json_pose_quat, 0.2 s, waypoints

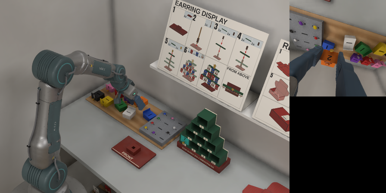R 580 86 116, 45 1 -89, 0 100 1, 43. Base. Camera -416 -935 1277, 57 54 -62, 69 -72 0
{"arm": {"position": [0.580, 0.086, 0.116], "rotation": [0.233, 0.003, 0.972, 0.004], "gripper": 0.043}, "base": [0.000, 0.000, 0.000]}

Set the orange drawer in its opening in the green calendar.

{"arm": {"position": [0.514, 0.009, 0.136], "rotation": [0.229, 0.000, 0.973, 0.000], "gripper": 0.040}, "base": [0.000, 0.001, 0.000]}
